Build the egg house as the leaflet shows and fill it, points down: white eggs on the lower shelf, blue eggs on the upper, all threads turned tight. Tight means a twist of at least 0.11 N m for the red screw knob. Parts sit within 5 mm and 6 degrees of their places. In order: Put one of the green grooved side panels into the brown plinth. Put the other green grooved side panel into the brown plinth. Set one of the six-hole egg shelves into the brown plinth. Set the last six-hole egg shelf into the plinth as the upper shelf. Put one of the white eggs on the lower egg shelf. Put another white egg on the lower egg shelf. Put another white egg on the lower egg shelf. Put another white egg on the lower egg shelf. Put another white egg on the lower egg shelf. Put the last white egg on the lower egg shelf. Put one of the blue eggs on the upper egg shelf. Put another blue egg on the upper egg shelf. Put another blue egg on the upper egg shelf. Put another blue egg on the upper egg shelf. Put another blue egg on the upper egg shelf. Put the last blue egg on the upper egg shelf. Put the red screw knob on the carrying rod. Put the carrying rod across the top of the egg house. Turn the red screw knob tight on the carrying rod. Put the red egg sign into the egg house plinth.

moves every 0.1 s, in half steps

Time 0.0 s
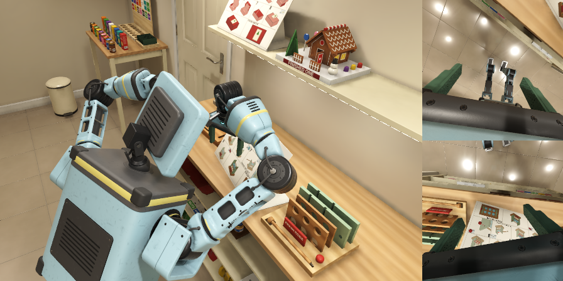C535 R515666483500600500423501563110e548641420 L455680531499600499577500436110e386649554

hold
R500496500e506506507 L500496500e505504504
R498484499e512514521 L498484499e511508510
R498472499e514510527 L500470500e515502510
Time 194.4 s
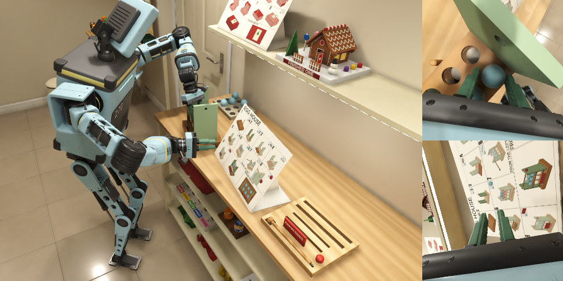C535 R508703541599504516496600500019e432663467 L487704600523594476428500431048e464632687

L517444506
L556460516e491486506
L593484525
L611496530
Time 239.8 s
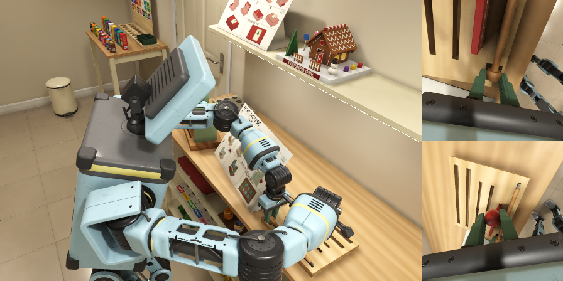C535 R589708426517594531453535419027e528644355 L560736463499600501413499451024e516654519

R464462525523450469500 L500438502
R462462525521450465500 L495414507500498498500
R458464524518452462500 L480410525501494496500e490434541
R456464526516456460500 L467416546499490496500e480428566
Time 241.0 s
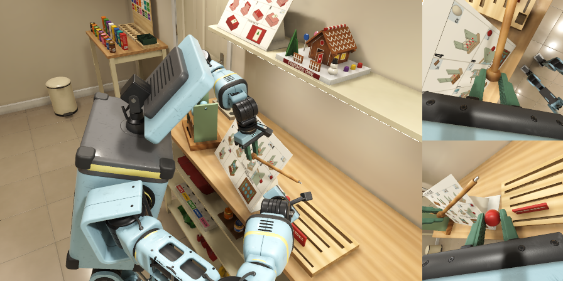C535 R564687441535555575559549436027e512648330 L543685500522597504424520438024e492619559

L516434595507510477500
L518436598507514477500e425496568
L516444601507516479500e424506566
L515450603507518483500e429518560
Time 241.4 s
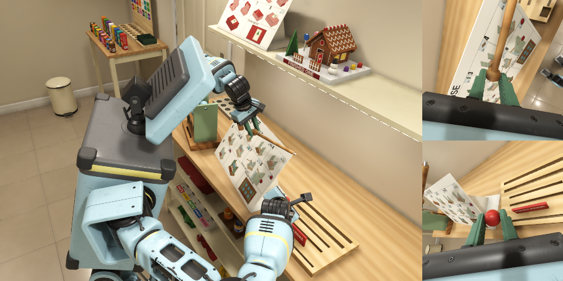C535 R564688441535556575559549436027e512649330 L546672522538592506422535448024e476619574

L517452606506520485500
L517460604506520487500
L516464595506518487500
L514466583506516489500
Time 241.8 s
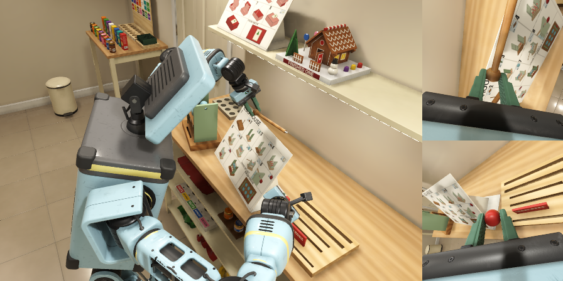C535 R564688441535556575559549436027e512649330 L549663544548588503419545462024e462626585

L510476558505510493500
L505486533503506494500
L504492513e487498504
L502498502
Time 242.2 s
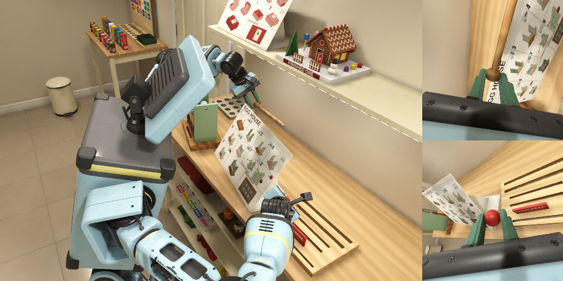C535 R564688441535556575559549436027e512649330 L550660550551586502419548466024e457628587

hold
hold
L500500500
B499503502
B498507504
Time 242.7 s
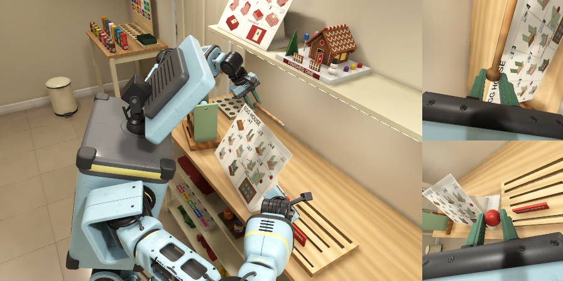C535 R564688442535556575559549436027e512649331 L550660550551586503419548466024e457628588

B496512507
B494517510
B493521512
B492524514
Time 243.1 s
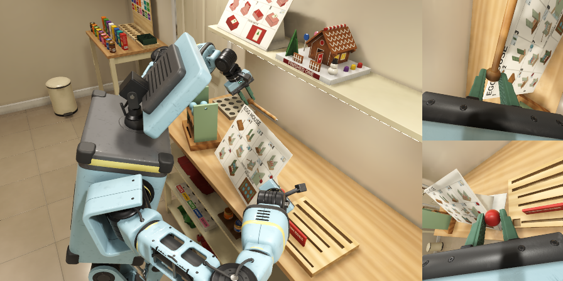C535 R561688452533556576561549438027e512649339 L544660560551586504420548464024e450628595

B491527517
B490530518
B489533519
B488535521
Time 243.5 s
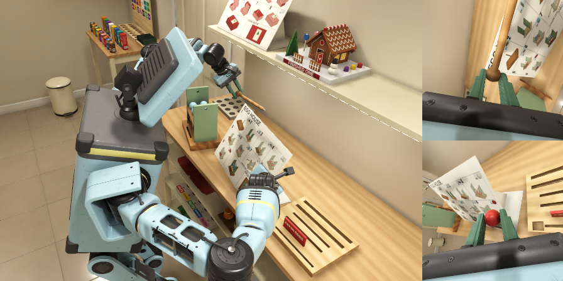C535 R554688471529556578564549441027e512649356 L531660578550586507422548459024e435628608

B488536522
B488536522
B488536522
B488536522
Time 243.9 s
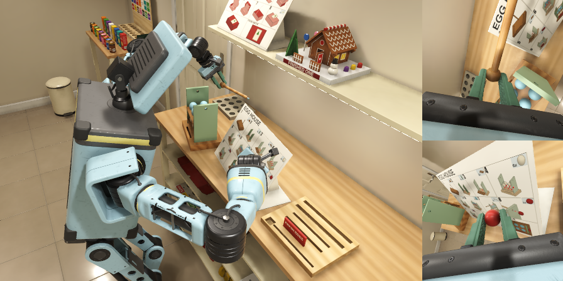C535 R544688495523556580568549446027e510649377 L514660600550586510425548454024e417628622

B488535521
B489533520
B490531518
B491528517
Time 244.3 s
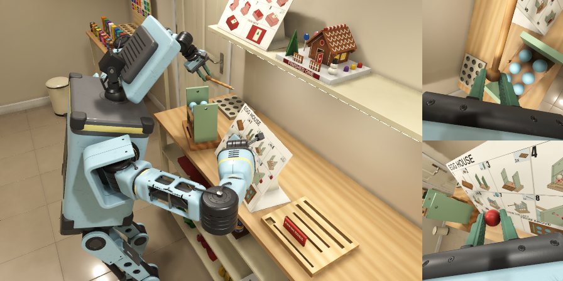C535 R534688516518556581571549450027e507649396 L497660619549586513428548450024e399628635

B492525515
B493521513
B494517510
B495513508
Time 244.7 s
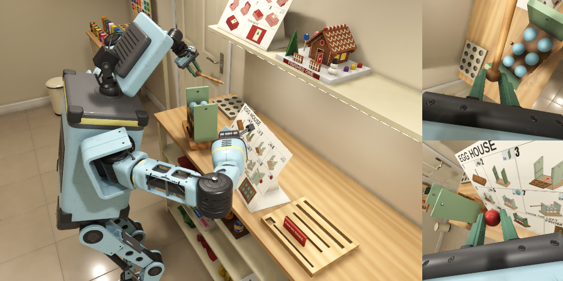C535 R526688529515556582573549453027e504649408 L485660630549586515431548447024e387628643

B497508505
B499504502
hold
hold
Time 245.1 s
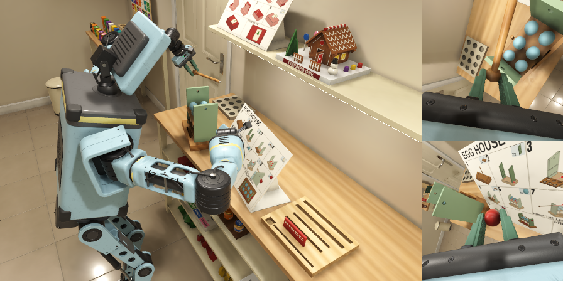C535 R525688532514556582574549453027e504649410 L483660633548586515431548446024e384628644

hold
hold
hold
hold
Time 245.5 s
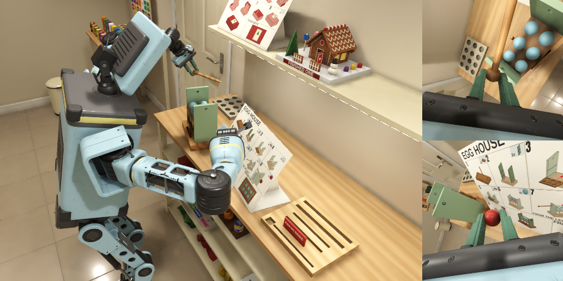C535 R525688531514556582574549453027e504649410 L483660633548586516431548446024e384628644

hold
R496500505503508512500 L497504516502502496500
R491502511506518527500 L493510536506504492500
R488502519509526539500 L487518566511508485500
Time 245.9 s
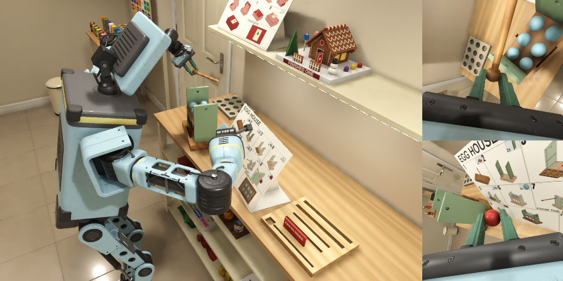C535 R524688533514555582561560449027e504649411 L482662638552583517432553450024e381630645

R485502524512530547500 L484524593516510479500
R483502523513532551500 L479530609517512475500
R483502523513532551500 L478530610519512476500
R484502521513532551500 L480528611519512476500
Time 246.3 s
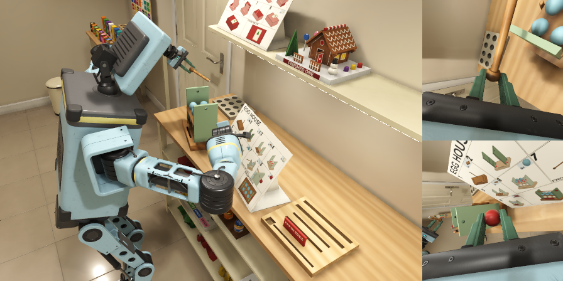C535 R520688538513554583521581445027e506653415 L477668662568570522439570464024e366644647

R484504521513534551500 L479528613520512474500
R486504522513534551500 L477530612520512474500
R486502522513534551500 L478528610519512476500
R484502521513532551500 L480526601517512477500
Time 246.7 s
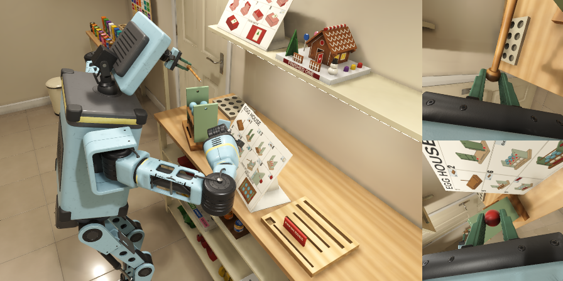C535 R516689543514552584474584453027e507659418 L472675686582553523451585481024e356652645

R484504521513532549500 L482522588516510479500
R487504520513532549500 L486516568513506484500
R487504520511532550500 L492510544508504491500
R488504519510532552500 L496504520
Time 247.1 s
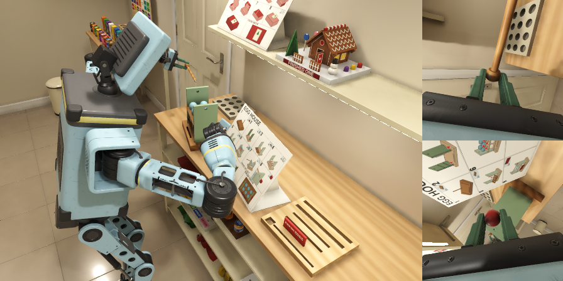C535 R513690547515551585434569470027e508666423 L469678699588542523459591490024e356653645

R488504519509530554500e504520521 L500500504503500499500
R488502517507528555500
R491502516504528556500
R492504514504526556500
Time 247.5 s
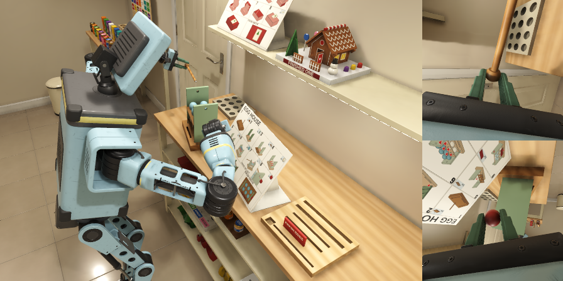C535 R511690551511554584407535490027e509670427 L469678699588542524459591491024e356653645

R492504514504526556500 L500500500
R492504514503524558500
R492502514504524556500
R492502514502524555500
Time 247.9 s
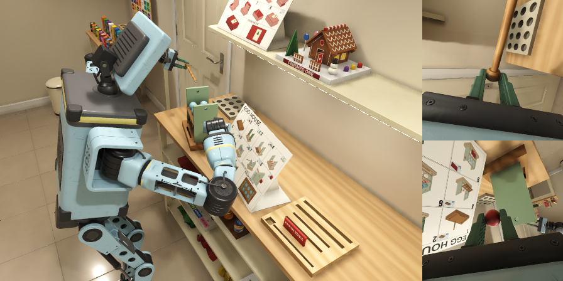C535 R509691554503555583401492509027e509674431 L469678699588542524459591491024e356653645

R492502514501524557500
R492500514503524558500
R494500513504524556500e500512511
R492500514504524556500
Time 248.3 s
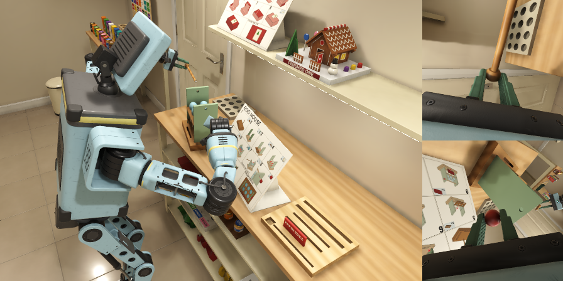C535 R507691557495555584414456524027e509678435 L469678699588542524459591491024e356654645

R494502515504524556500
R494500515503524558500
R494500515501522557500
R492500514501522557500
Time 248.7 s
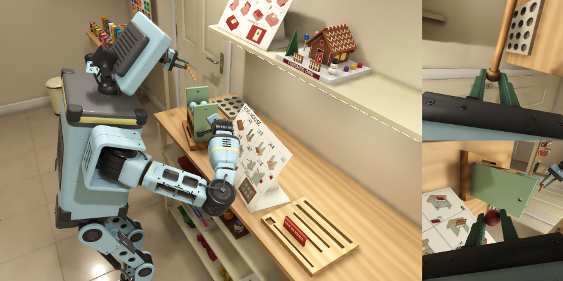C535 R506691560486549586451421538027e508682438 L469678699588542524459591491024e356654645

R492500514501520557500
R491498516501518557500
R493496517501516559500e495516511
R494496515502514562500e493516510
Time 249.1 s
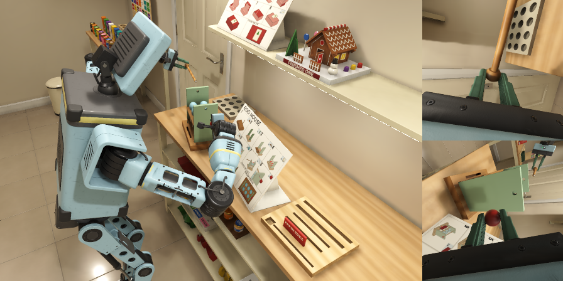C535 R504691564477541588496409542027e507687440 L469678699588542524459591491024e356654645

R494496515502514562500
R492498514501514559500
R492496514501512559500
R493494517500512561500
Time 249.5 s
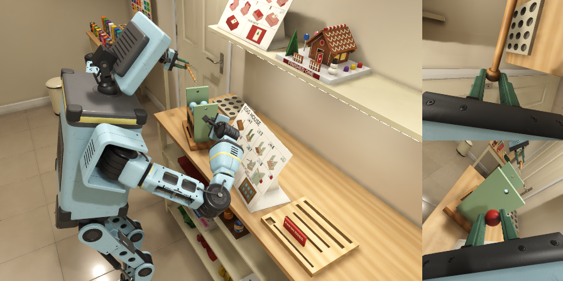C535 R502690567469529590542419541027e504692443 L469678699588542524459591491024e356653645

R495496515500512561500
R495496515502512560500
R495496515502512560500
R495494515501514559500
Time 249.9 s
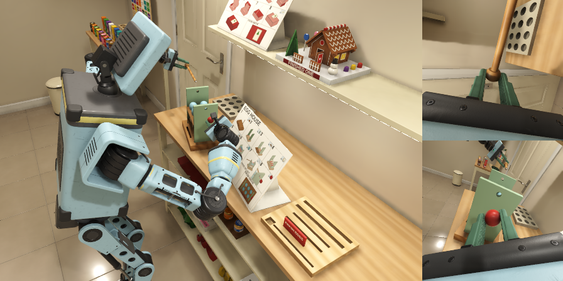C535 R501689570467515593577448535027e501698445 L469678699588542524459591491024e356653645

R495494515501514559500e492514503
R496496514500512561500
R499498513501512559500
R499498513501510548500
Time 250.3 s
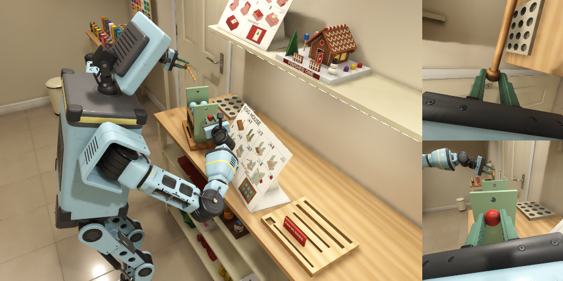C535 R500688573472502596595488528027e499701446 L469678699588542524459591491024e356654645

R498498510500508535500
R500498504500504520500
hold
R500500500
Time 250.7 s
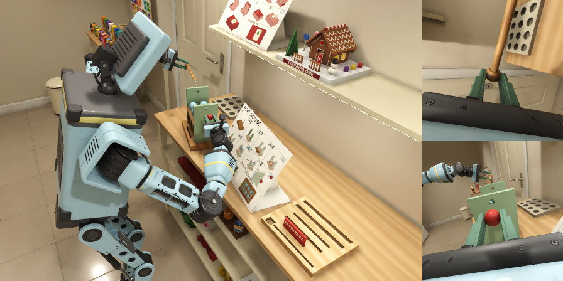C535 R500687574475499597597500525027e498703447 L469678699588542524459591491024e356654645

hold
L500502500
L501510498
L504520495498502499500
L509534493498504499500
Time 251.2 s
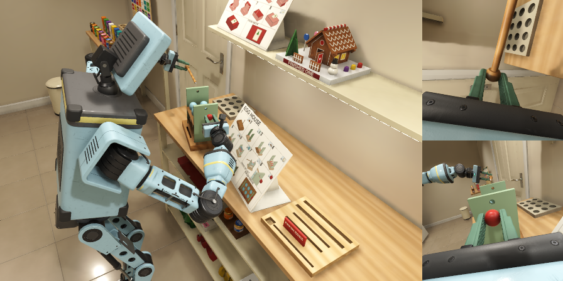C535 R500687574475499597597500525027e498702447 L469681698588542523459591490024e356654645

L513546490
L513540486499502502500
L511526481
L507512479500502500500
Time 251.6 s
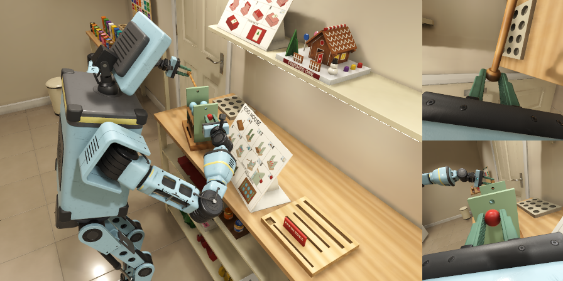C535 R500687574475499597597500525027e498702447 L472689695588543521458591491024e358654646

L504502480
L501500487
L501500494
L502498496
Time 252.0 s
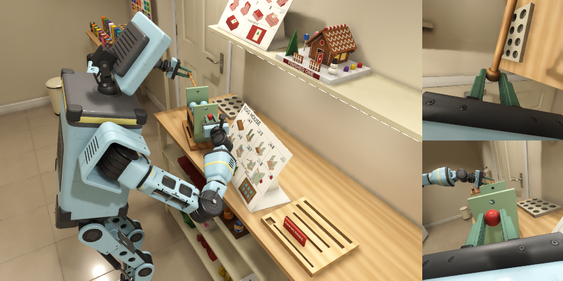C535 R500687574475499597597500525027e498702447 L473689692588542521459591491024e357654645

L502496496
L502500496
L500506496
L502502496
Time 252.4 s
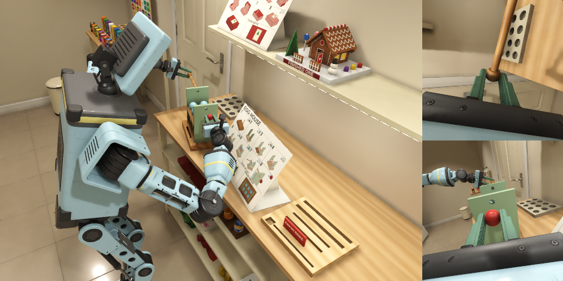C535 R500687574475499597597500525027e498702447 L473689692588542521459591491024e357654645

L503496499
L503498497
L502504496
L497504497
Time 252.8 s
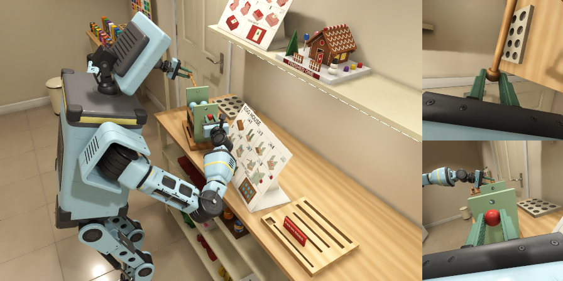C535 R500687574475499597597500525027e498702447 L473689691588542521459591491024e357654645

L495502496
L497498497
L501494498
L502496496
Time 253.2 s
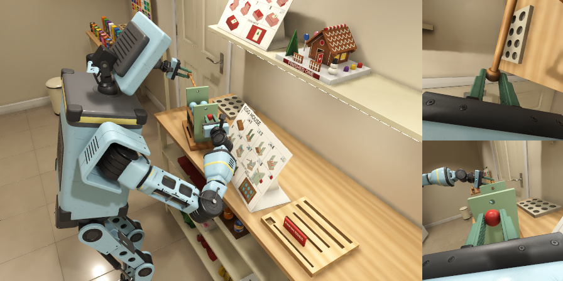C535 R500687574475499597597500525027e498702447 L473688690588542521459591491024e356654645

L503500497
hold
hold
hold
L503500484
